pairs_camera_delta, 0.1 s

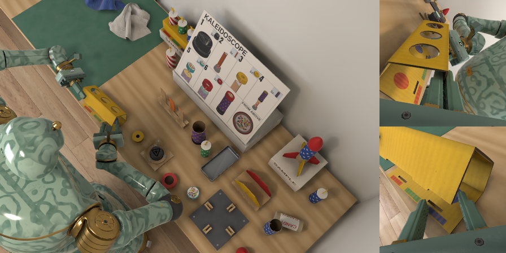R -323 -7 1507, -10 -61 78, 99 -12 4, 46. L -424 -126 1491, 61 78 -13, -51 26 -82, 3. Base. Camera 1416, -1 -36 -93

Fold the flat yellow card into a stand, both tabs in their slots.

R: position x=+2 y=+7 z=+16 rotation rx=-2.8 ry=+0.4 rz=+0.0 | L: position x=+1 y=+2 z=+7 rotation rx=+8.5 ry=+5.1 rz=-0.5 grip=+1 | base forward=+0 left=+0 turn_left=+0.0
